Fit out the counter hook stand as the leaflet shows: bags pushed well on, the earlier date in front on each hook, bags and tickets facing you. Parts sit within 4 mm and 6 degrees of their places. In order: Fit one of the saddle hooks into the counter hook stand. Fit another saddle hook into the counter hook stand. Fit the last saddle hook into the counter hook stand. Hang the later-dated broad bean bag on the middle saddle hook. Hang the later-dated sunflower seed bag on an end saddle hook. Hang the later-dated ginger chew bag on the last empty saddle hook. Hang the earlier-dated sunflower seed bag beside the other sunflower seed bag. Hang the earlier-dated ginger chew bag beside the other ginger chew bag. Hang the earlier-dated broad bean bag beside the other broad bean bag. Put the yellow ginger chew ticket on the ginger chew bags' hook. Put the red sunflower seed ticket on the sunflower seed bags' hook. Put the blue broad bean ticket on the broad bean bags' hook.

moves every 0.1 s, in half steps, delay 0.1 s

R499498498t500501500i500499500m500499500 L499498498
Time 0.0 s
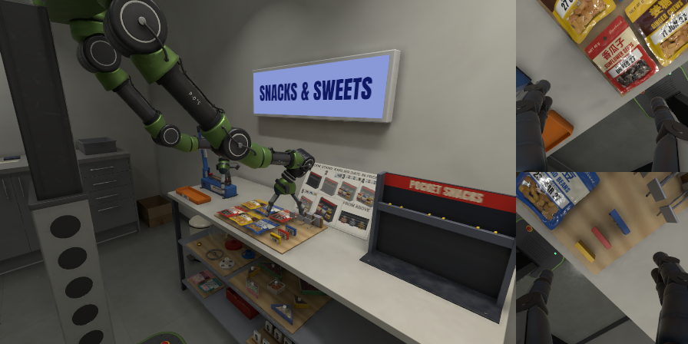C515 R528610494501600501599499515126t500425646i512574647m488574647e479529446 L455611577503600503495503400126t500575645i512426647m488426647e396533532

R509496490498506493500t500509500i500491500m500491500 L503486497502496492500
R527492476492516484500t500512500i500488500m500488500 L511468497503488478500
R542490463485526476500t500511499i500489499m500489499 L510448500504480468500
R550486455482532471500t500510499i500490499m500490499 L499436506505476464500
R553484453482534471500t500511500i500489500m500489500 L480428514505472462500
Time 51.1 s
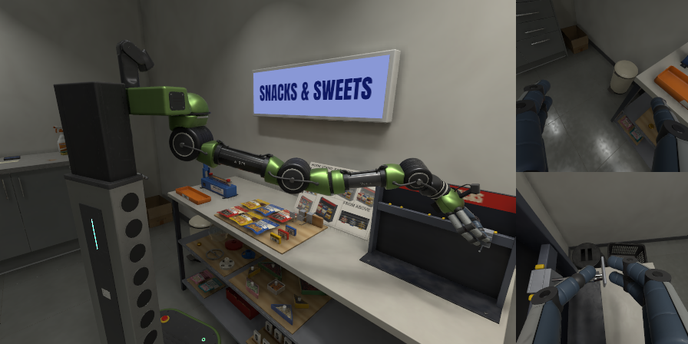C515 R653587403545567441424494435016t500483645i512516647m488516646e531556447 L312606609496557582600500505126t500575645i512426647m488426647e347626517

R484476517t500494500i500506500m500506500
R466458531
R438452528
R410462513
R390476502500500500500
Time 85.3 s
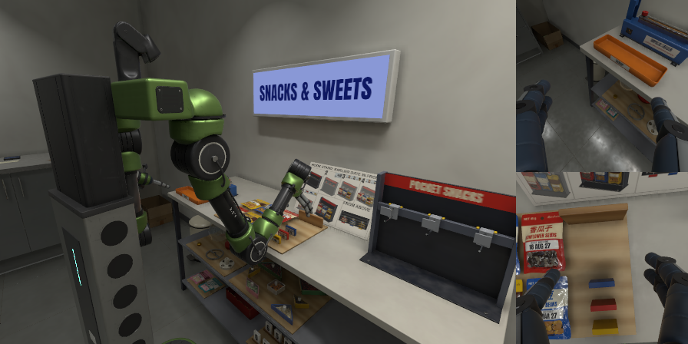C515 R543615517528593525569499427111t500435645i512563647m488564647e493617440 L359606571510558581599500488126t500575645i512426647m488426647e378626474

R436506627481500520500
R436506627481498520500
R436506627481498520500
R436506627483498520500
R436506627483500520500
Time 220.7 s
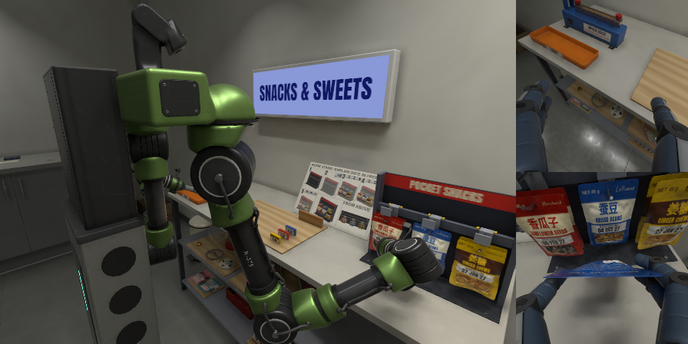C515 R610610415563552557567500426087t500446646i512549647m488550647e511622373 L410606550524557578596500471126t500575645i512426647m488426647e412626450

R418496577485512521500
R417494581485512521500
R419496581485510521500
R421496582485510521500
R424498582484510525500
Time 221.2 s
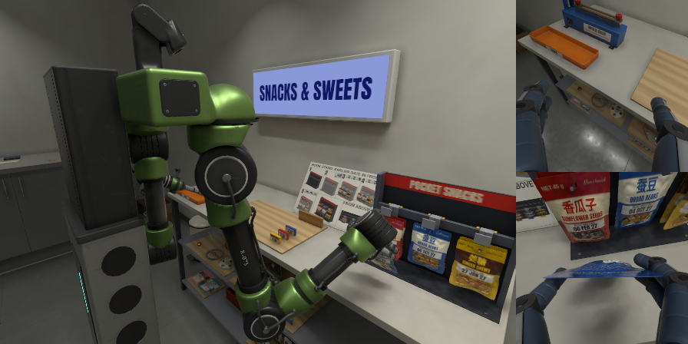C515 R594610430559567545561500421086t500446646i512549647m488550647e504624378 L410606550524557578596500471126t500575645i512426647m488426647e412626450

R428498585481510526500
R436498587481510528500
R441500589480510530500
R448502588480508532500
R452504589479508534500
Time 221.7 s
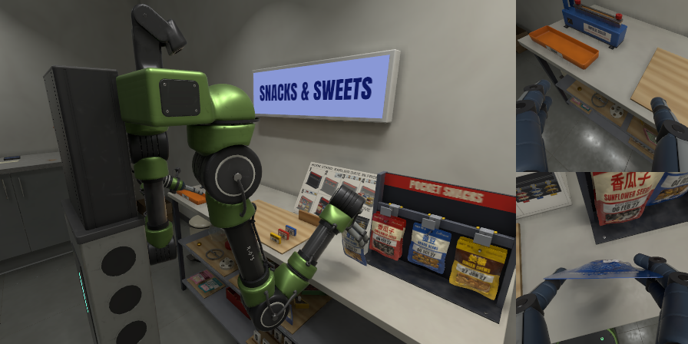C515 R580611448548582531555500416086t500446646i512549647m488550647e506623385 L410606550524557578596500471126t500575645i512426647m488426647e412626450

R455506590478508538500
R461506591478508540500
R466508590478506540500
R471510588476506539500
R479516577478504540500
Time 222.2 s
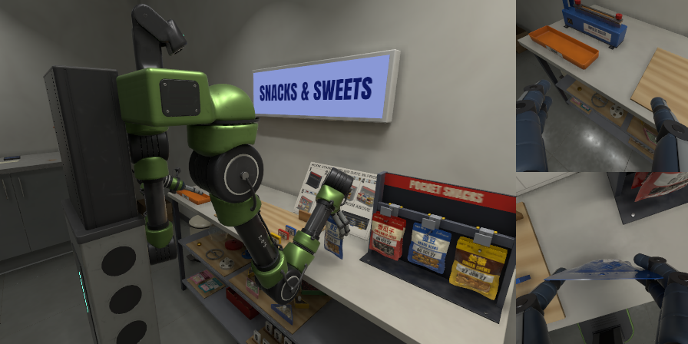C515 R571613466525596515549500413086t500446646i512549647m488549647e516617401 L410606550524557578596500471126t500575645i512426647m488426647e412626450

R487524569477504542500
R498530559477502542500
R504534550480502538500i500498500
R506536534485500529500i500498500
R505536520491500518500t500501500
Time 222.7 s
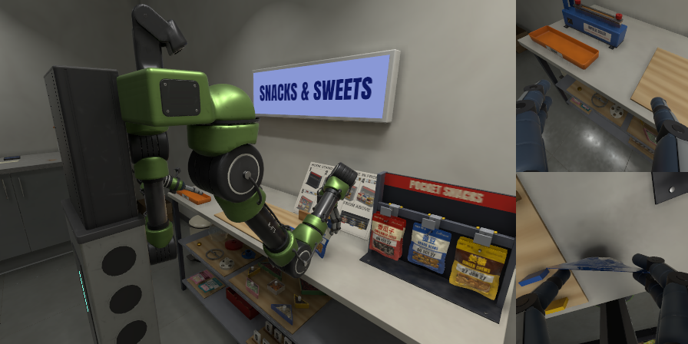C515 R568618480497600497547499412082t500449646i512547647m488549647e526607414 L410607550524557578596500471126t500575645i512426647m488426647e412626450

R509532513
R514528510i500498500m500499500
R518524509
R520524509t500501500
R520522509
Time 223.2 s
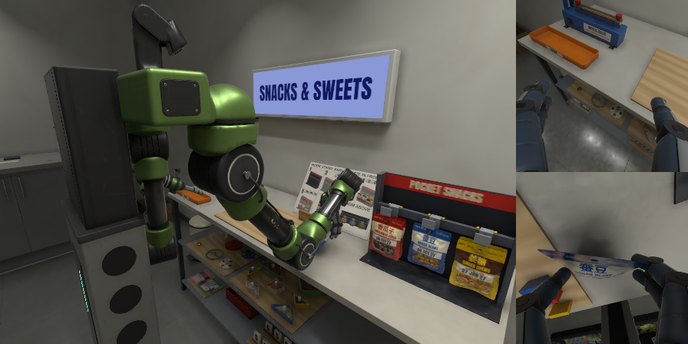C515 R570625484488599493547500412080t500449646i512546647m488548647e528604416 L410606550524557578596500471126t500575645i512426647m488426647e412626450

R520524509m500499500
R520524509t500501500i500498500
R518522509
R513516505m500498500
Rt500501500
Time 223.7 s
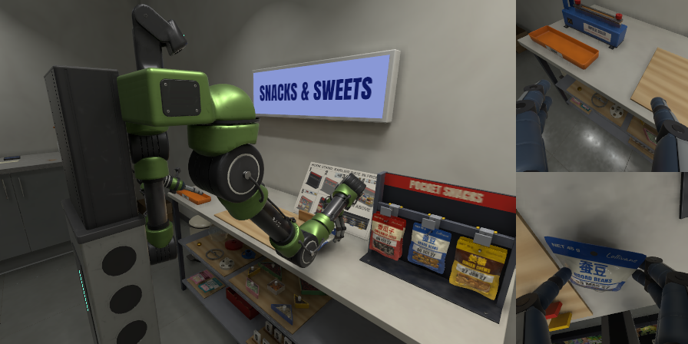C515 R574630486488599493547500412078t500450646i512545647m488548647e530602417 L410606550524558578596500471126t500575645i512426647m488426647e412626450

Ri500499500
Rt500502500i500498500
Rm500499500
Rm500498500
Rt500503499i500495499m500496499
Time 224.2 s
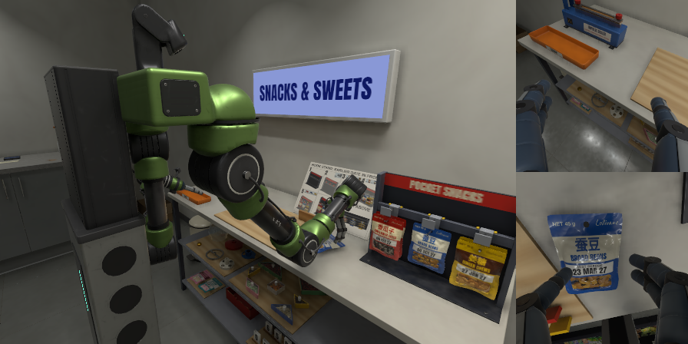C515 R575631487488599493547500412075t500452646i512543647m488546647e531602418 L410606550524557578596500471126t500575645i512426647m488426647e412626450

Rt500503499
Rt500504500i500495500m500496500
Rt500505500i500495500m500495500
Rt500505500i500495500m500495500
Rt500505500i500495500m500495500
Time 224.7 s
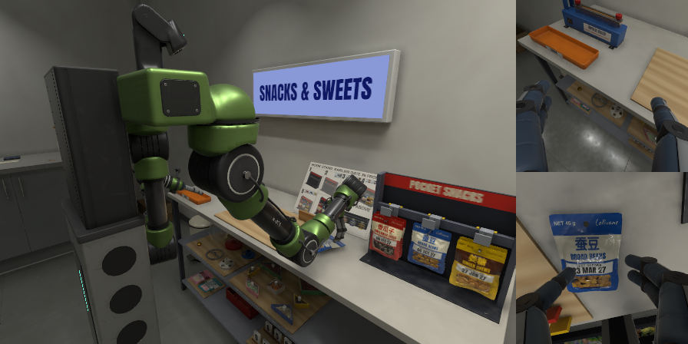C515 R575631487488599494547500412065t500457646i512537646m488541647e531602418 L410606550524558578596500471126t500575645i512426647m488426647e412626450

Rt500505500i500495500m500495500
Rt500505500i500495500m500495500
Rt500505500i500495500m500495500
Rt500505500i500495500m500495500
Rt500505500i500495500m500495500
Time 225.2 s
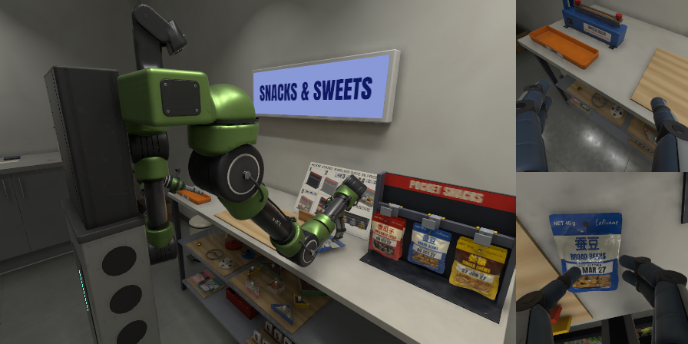C515 R575631487488599493547500412050t500464645i512530646m488533647e531602418 L410606550524558578596500471126t500575645i512426647m488426647e412626450

Rt500505500i500496500m500495500
Rt500505500i500496500m500495500
Rt500505500i500496500m500495500
Rt500505500i500496500m500495500
Rt500505500i500496500m500495500
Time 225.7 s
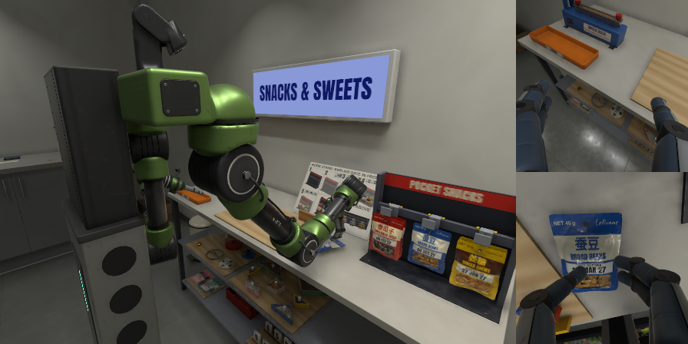C515 R575631487488599493547500412036t500472646i512523646m488526647e531602418 L410606550524558578596500471126t500575645i512426647m488426647e412626450

Rt500505500i500496500m500495500
Rt500505500i500496500m500495500
Rt500505500i500496500m500495500
Rt500505500i500496500m500495500
Rt500505500i500496500m500495500
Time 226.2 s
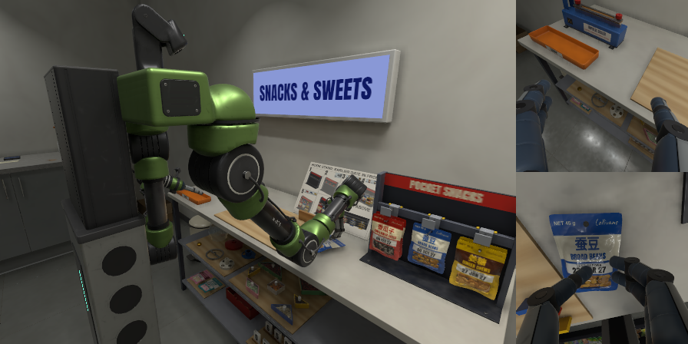C515 R575631487488599494547500412021t500480646i512518646m488519647e531602418 L410606550524558578596500471126t500575645i512426647m488426647e412626450

Rt500505500i500496500m500495500
Rt500505500i500496500m500495500
Rt500505500i500496500m500495500
Rt500505500i500496500m500494500
Rt500505500i500496500m500494500
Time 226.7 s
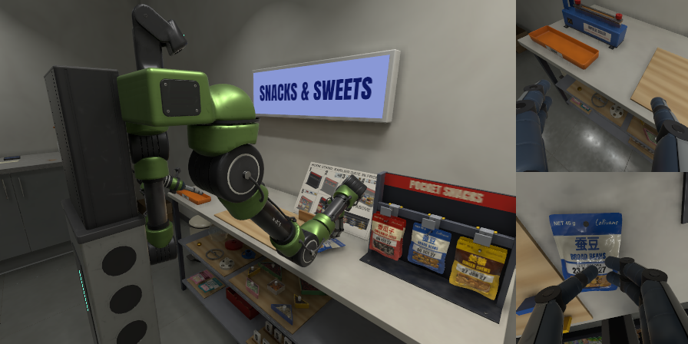C515 R575631487488599493547500412007t500487646i512512646m488512647e531602418 L410606550524558578596500471126t500575645i512426647m488426647e412626450

Rt500503500i500498500m500497500
R495500503500502498500t500489500i500510500m500511500
R489500512501506494500t500480500i500519500m500521500
R483502519504510491500t500474500i500525500m500527500
R478504521505512489500t500473500i500527500m500528500
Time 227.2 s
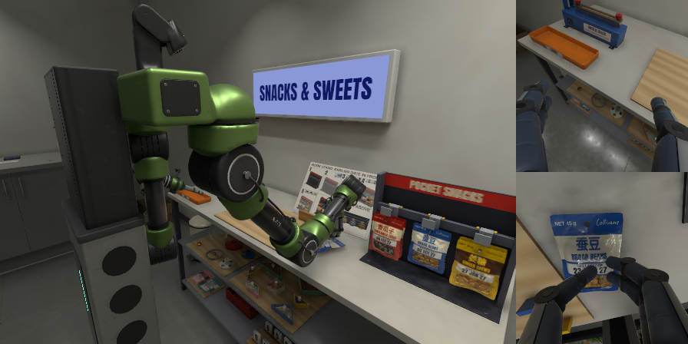C515 R575632487489599494546499411018t500481646i512517646m488517647e530602418 L410606550524558578596500471126t500575645i512426647m488426647e412626450

R481502518505510489500t500473500i500528500m500528500
Rt500473499i500528500m500528499
Rt500479499i500522499m500522499
Ri500513499m500513499
hold
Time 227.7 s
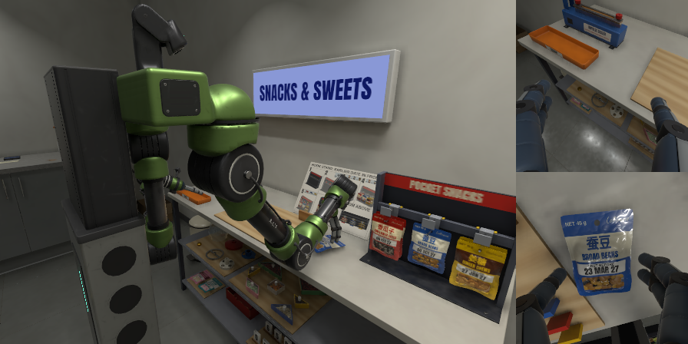C515 R572632491495600497541499409101t500440646i512558647m488559647e526605417 L410607550524558578596500471126t500575645i512426647m488426647e412626450

hold
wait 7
R493516496t500501500i500499500
R487530493t500504501i500497501m500498501
R487540493t500501500i500498500m500498500
R491540494i500499500
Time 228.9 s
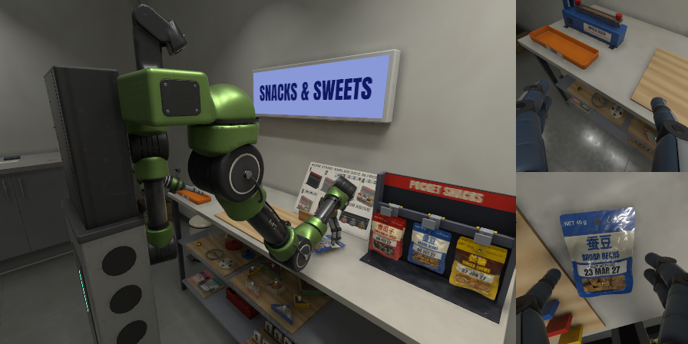C515 R571634491495600497541499409109t500437646i512563647m488564647e525606416 L410607550524558578596500471126t500575645i512426647m488426647e412626450

R495538497
R497536497
R497526497500500502500
R499514498
hold
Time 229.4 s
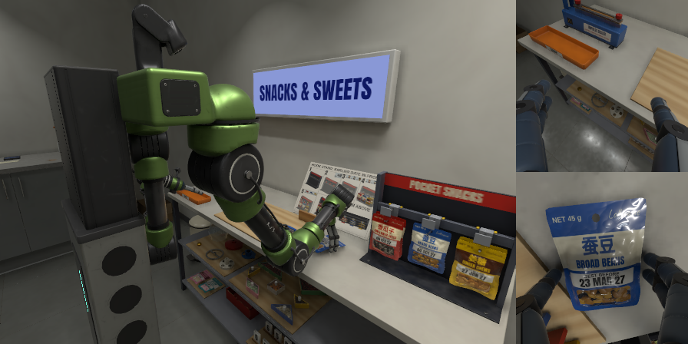C515 R570642490495600497541499409108t500437645i512562647m488562647e523608415 L410607550524558578596500471126t500575645i512426647m488426647e412626450

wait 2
Rt500505500i500495500m500496500
hold
Rt500505500i500494500m500495500
Rt500501500i500494500m500501500
Ri500494500m500501500
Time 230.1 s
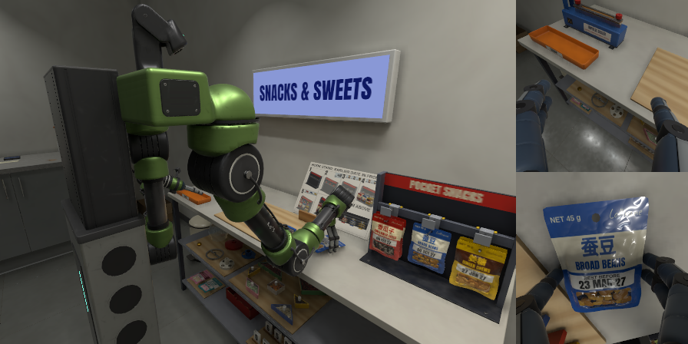C515 R570643490495600496541499409102t500440645i512559646m488559647e523608415 L410607550524558578596500471126t500575645i512426647m488426647e412626450

Rt500504501i500497501m500498500
Rt500507501i500496501m500495500
hold
Ri500495501
Rt500506501i500494501m500496501
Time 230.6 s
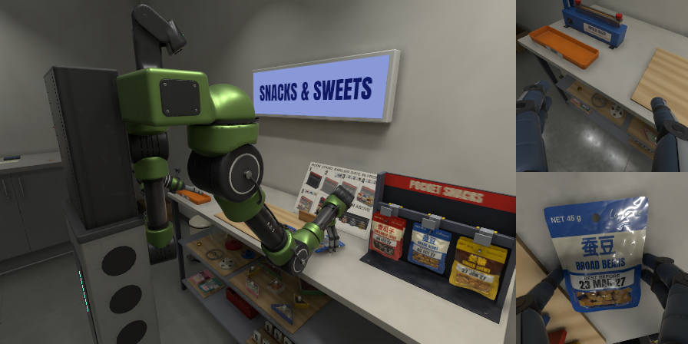C515 R570642490495600496541499409099t500441645i512558646m488558646e523608415 L410607550524558578596500471126t500575645i512426647m488426647e412626450

hold
hold
R499468498i500495501
R499434498
R501408494503498497500t500504500
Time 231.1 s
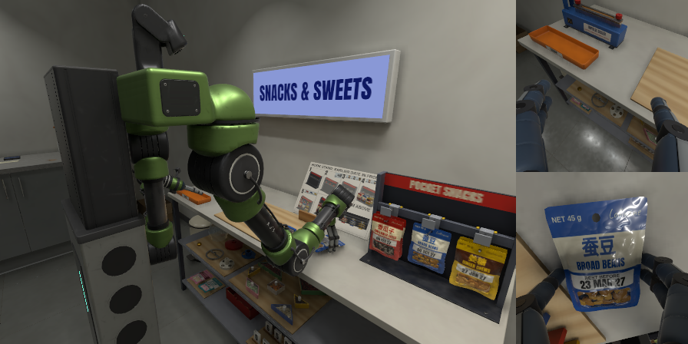C515 R570641490494600496541499409097t500443646i512557646m488557647e523608415 L410607550524558578596500471126t500575645i512426647m488426647e412626450

R501406488503498495500t500503500
R499418477509494488500m500498500
R502434467513492481500i500497500
R503452455519490474500
R503464445520488468500
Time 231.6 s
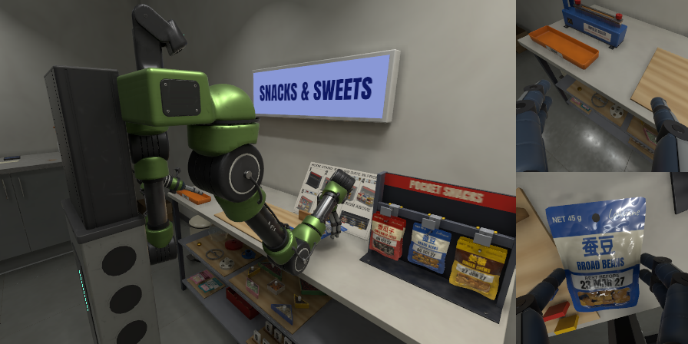C515 R570624487503600502544501410096t500443645i512556646m488556647e524607415 L410607550524558578596500471126t500575645i512426647m488426647e412626451

R504472439523486464500
R505474437525484463500
R505476437525484463500
R505476437525486463500
R505478435524486462500
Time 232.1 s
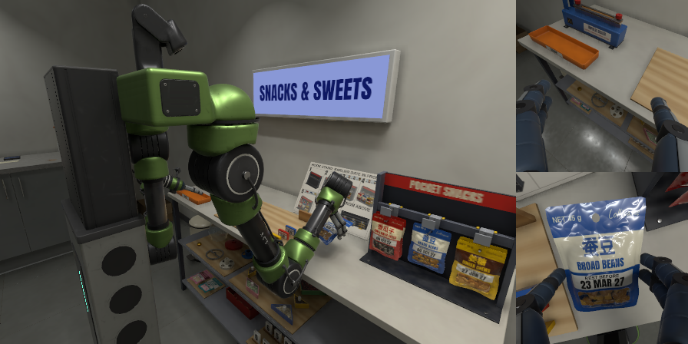C515 R572618475526594521554504416095t500443645i512556646m488556647e516616403 L410606550524558578596500471126t500575645i512426647m488426647e412626451

R505478435525486463500
R510478434524486462500
R514480433523486464500
R521480429523488466500
R529482425522490468500
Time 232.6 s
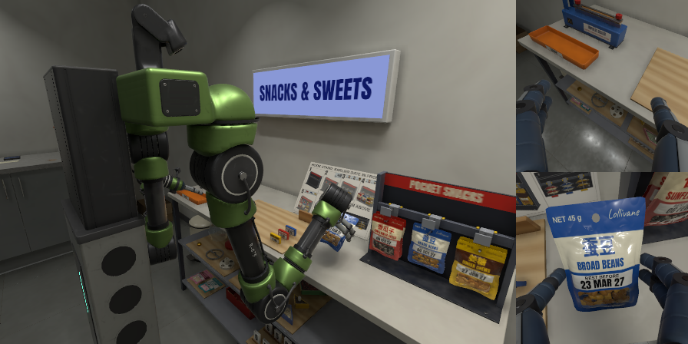C515 R575614462546579540563503422095t500443645i512556646m488556647e506622389 L410606550524557578596500471126t500575645i512426647m488426647e412626451

R540484421521492472500
R547486419519492474500t500503500i500497500m500497500
R558488413516494477500
R565490409515494479500
R575492405514496483500
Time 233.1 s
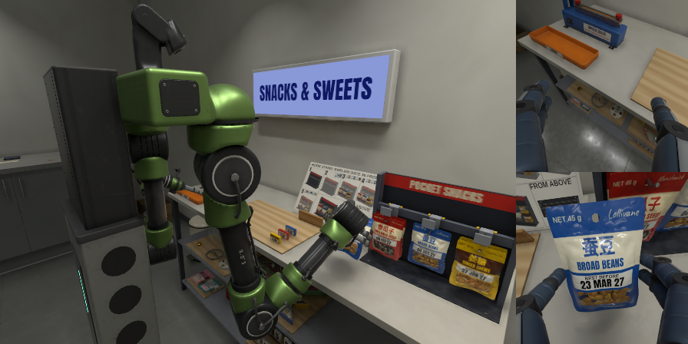C515 R584610446557563553568501427094t500444645i512555646m488555647e499625379 L410606550524557578596500471126t500575645i512426647m488426647e412626451

R582492400514498485500
R589494398512500486500
R593494397512500486500
R594494401511500488500
R592496409511500490500
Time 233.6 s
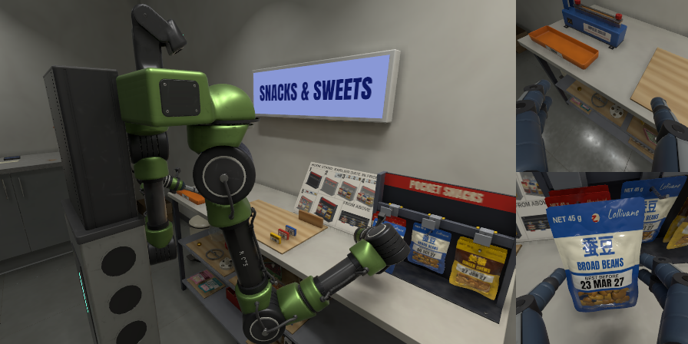C515 R602609427561551560569501428094t500444645i512555646m488555647e505624376 L410606550524557578596500471126t500575645i512426647m488426647e412626451

R586500432508500492500
R582504460506502493500
R576508494
R566510516
R545508519
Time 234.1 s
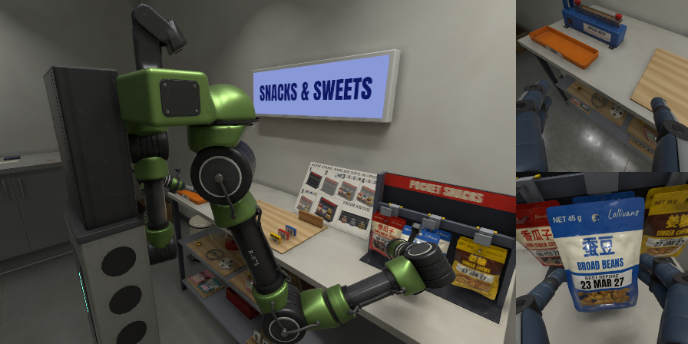C515 R620610417564545562569501428094t500444645i512555646m488555647e517620373 L410606550524557578596500471126t500575645i512426647m488426647e412626451

hold
R507500504
hold
hold
hold
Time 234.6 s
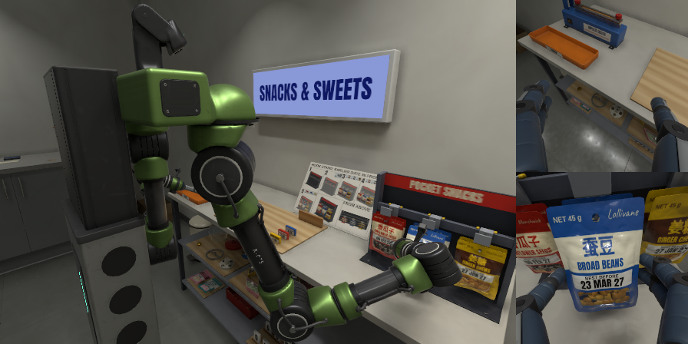C515 R625611419564545562569501428093t500444645i512555646m488555647e521619373 L410606550524557578596500471126t500575645i512426647m488426647e412626450

R500500502
R503502505498500500500
R505502505
R506504508
R506504508
R506504508
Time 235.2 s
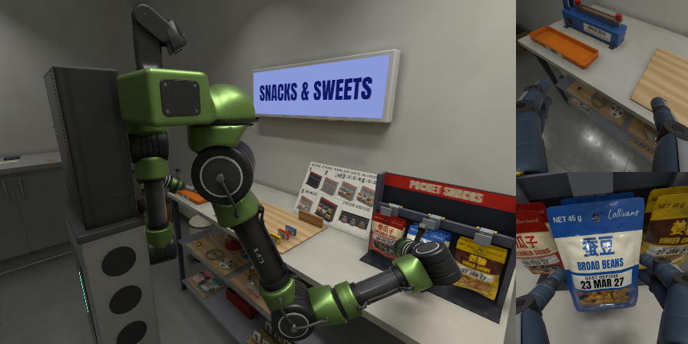C515 R625611420564546562569500428093t500444645i512555646m488555647e522618374 L410606550524557578596500471126t500575645i512426647m488426647e412626450

R505502505
hold
hold
hold
R503502505506500493500
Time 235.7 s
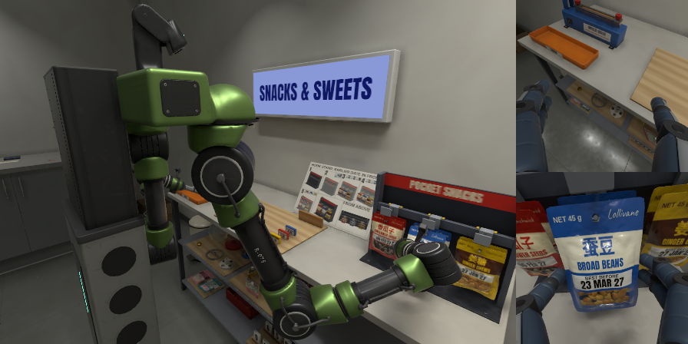C515 R627612421564546561569500428093t500444645i512555646m488555647e523618374 L410606550524557578596500471126t500575645i512426647m488426647e412626450

R508508510511500488500
R513512513516500485500
R515512514516500483500
R517512516517502481500
R518510519519502480500
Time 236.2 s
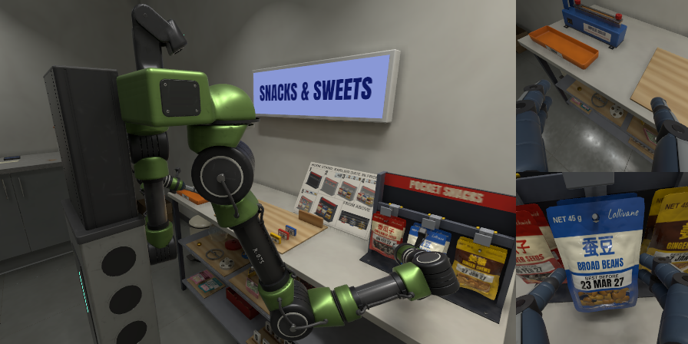C515 R629614423568535565569500428093t500444645i512555646m488555647e521619374 L410606550524557578596500471126t500575645i512426647m488426647e412626451

R520508519522500477500
R521506522525500475500
R523506522526500471500
R523506522526500471500
R517508516520500478500
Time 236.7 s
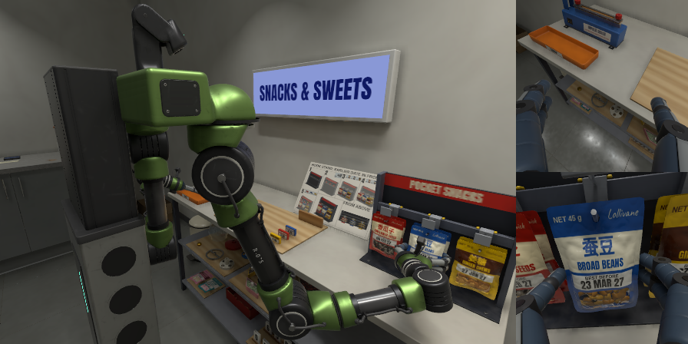C515 R634615428572512569569500428093t500444645i512555646m488555647e520619375 L410606550524557578596500471126t500575645i512426647m488426647e412626451

R508508508513500487500
hold
hold
hold
Rt500504501i500497501m500498500
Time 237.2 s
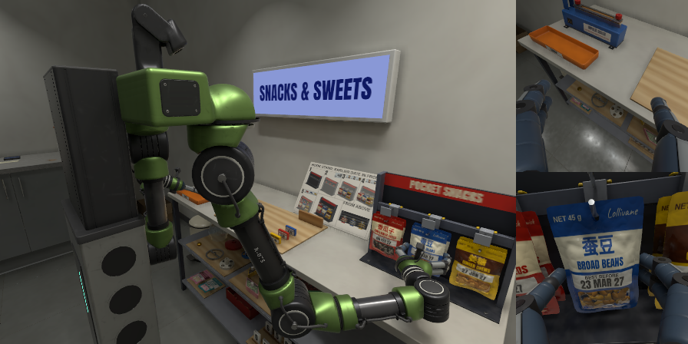C515 R636616430572501569569500428093t500444645i512555646m488555647e522619375 L410606550524557578596500471126t500575645i512426647m488426647e412626450

hold
hold
Rt500502500i500498500m500499500
Rt500499500i500500499m500499500
Rt500498500i500502500m500501500
Rt500497500i500503500m500503500
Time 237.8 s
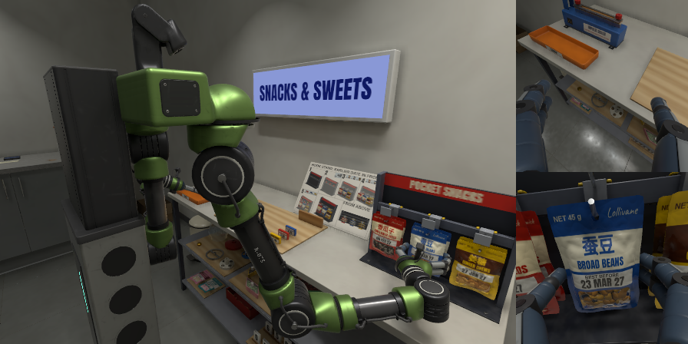C515 R636616430572501569569500428094t500444645i512555646m488555647e522619375 L410606550524557578596500471126t500575645i512426647m488426647e412626450

Rt500496500i500504500m500505500
Rt500492500i500508500m500508500
Rm500506500
Rt500496500i500504500
hold
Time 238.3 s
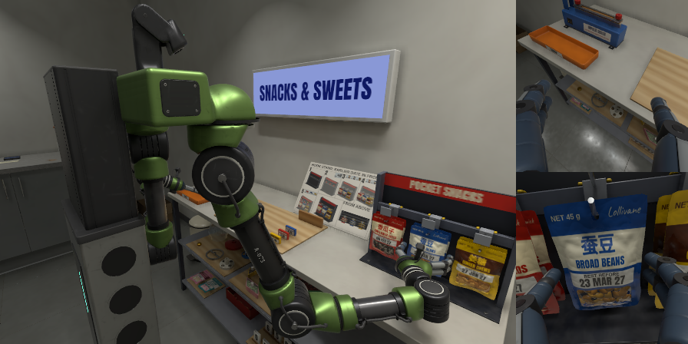C515 R636617430572501569569500428110t500435646i512563646m488563647e522619375 L410606550524557578596500471126t500575645i512426647m488426647e412626450

hold
hold
hold
R481498485
R462496468498500501500
R446492458492502508500
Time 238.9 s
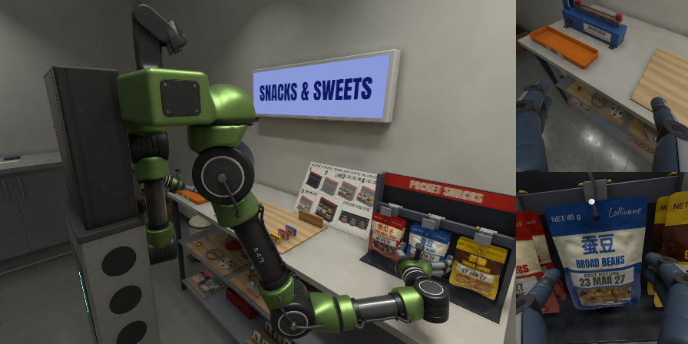C515 R635616429572501569569500428111t500435646i512563646m488563647e521619375 L410606550524557578596500471126t500575645i512426647m488426647e412626450

R438484458484502515500
R435480462478500521500
R434476466475500525500
R434476466473500528500
R436476468473502528500
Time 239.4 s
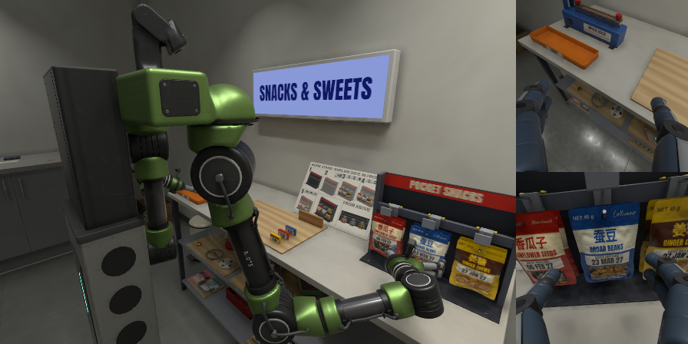C515 R622614421571519568569500427111t500435646i512563646m488563647e511622373 L410606550524557578596500471126t500575645i512426647m488426647e412626450

R454482477481502520500
R474490488
hold
hold
hold
